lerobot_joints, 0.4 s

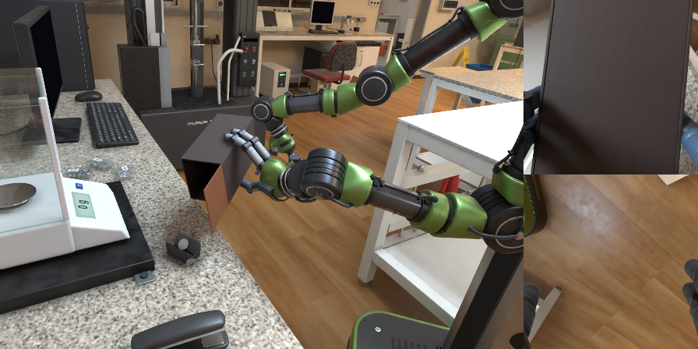R joints 0 39 36 0 -116 0, 600 -221 765, 0 0 -100, 100 0 0, 126, tips 0 -75 146, 12 74 147, -12 74 147. L joints 12 -5 110 39 -66 -33, 626 192 998, 92 -38 7, -2 -22 -97, 105, tips 0 61 146, 12 -61 147, -12 -61 147. Torso joints 635. Camera 392 898 1355, 21 -86 -47, -96 -27 8
{"right_j1.pos": 0.0, "right_j2.pos": 39.2, "right_j3.pos": 36.5, "right_j4.pos": 0.0, "right_j5.pos": -115.7, "right_j6.pos": 0.0, "right_grip.pos": 100, "right_thumb_x.pos": 0.0, "right_thumb_y.pos": -74.8, "right_thumb_z.pos": 145.6, "right_index_x.pos": 11.5, "right_index_y.pos": 73.6, "right_index_z.pos": 146.7, "right_middle_x.pos": -11.5, "right_middle_y.pos": 73.6, "right_middle_z.pos": 146.7, "left_j1.pos": 12.1, "left_j2.pos": -4.8, "left_j3.pos": 110.0, "left_j4.pos": 39.0, "left_j5.pos": -65.5, "left_j6.pos": -32.6, "left_grip.pos": 83, "left_thumb_x.pos": 0.0, "left_thumb_y.pos": 61.0, "left_thumb_z.pos": 145.9, "left_index_x.pos": 11.5, "left_index_y.pos": -61.1, "left_index_z.pos": 146.9, "left_middle_x.pos": -11.5, "left_middle_y.pos": -61.0, "left_middle_z.pos": 146.8, "t1.pos": 635.3}

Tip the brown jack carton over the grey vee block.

{"right_j1.pos": 0.0, "right_j2.pos": 39.2, "right_j3.pos": 36.5, "right_j4.pos": 0.0, "right_j5.pos": -115.7, "right_j6.pos": 0.0, "right_grip.pos": 100, "right_thumb_x.pos": 0.0, "right_thumb_y.pos": -74.8, "right_thumb_z.pos": 145.6, "right_index_x.pos": 11.5, "right_index_y.pos": 73.6, "right_index_z.pos": 146.8, "right_middle_x.pos": -11.5, "right_middle_y.pos": 73.6, "right_middle_z.pos": 146.8, "left_j1.pos": 10.6, "left_j2.pos": -3.4, "left_j3.pos": 110.8, "left_j4.pos": 31.4, "left_j5.pos": -67.0, "left_j6.pos": -31.1, "left_grip.pos": 71, "left_thumb_x.pos": 0.0, "left_thumb_y.pos": 53.3, "left_thumb_z.pos": 147.6, "left_index_x.pos": 11.5, "left_index_y.pos": -53.7, "left_index_z.pos": 147.8, "left_middle_x.pos": -11.5, "left_middle_y.pos": -54.5, "left_middle_z.pos": 147.8, "t1.pos": 635.3}
